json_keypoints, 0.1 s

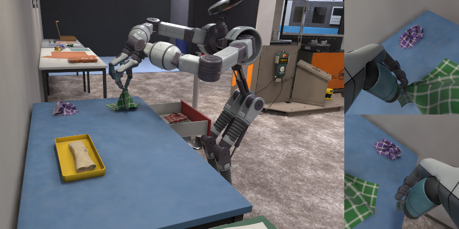R 796 -135 1009, -1 -1 -100, 100 0 -1, 0, tips 21 49 151, 31 67 155, 5 65 154. L 802 91 1008, -2 1 -100, -100 0 2, 0, tips 22 -51 152, 32 -66 154, 5 -65 153. Base. Camera 1183 1773 1433, -36 -87 -33, -93 37 4
{"right": {"points": [798.0, -133.9, 1129.4, 786.3, -134.9, 1009.6, 806.3, -135.0, 1009.3], "thumb": [20.7, 49.5, 150.7], "index": [30.9, 67.3, 155.5], "middle": [4.7, 65.1, 154.3]}, "left": {"points": [804.9, 90.4, 1127.6, 792.0, 91.2, 1007.9, 811.9, 91.3, 1007.4], "thumb": [21.6, -51.4, 151.7], "index": [31.8, -66.4, 153.7], "middle": [5.0, -65.3, 153.0]}, "base": [0.0, 0.0, 0.000]}

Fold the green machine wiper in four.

{"right": {"points": [799.9, -133.2, 1140.4, 786.8, -134.2, 1020.7, 806.8, -134.3, 1020.2], "thumb": [23.7, 71.5, 142.7], "index": [29.9, 51.3, 148.5], "middle": [5.7, 58.1, 150.4]}, "left": {"points": [805.3, 89.8, 1138.6, 791.0, 90.5, 1019.0, 811.0, 90.5, 1018.3], "thumb": [24.7, -76.4, 140.3], "index": [29.2, -48.9, 145.8], "middle": [6.3, -58.2, 149.4]}}
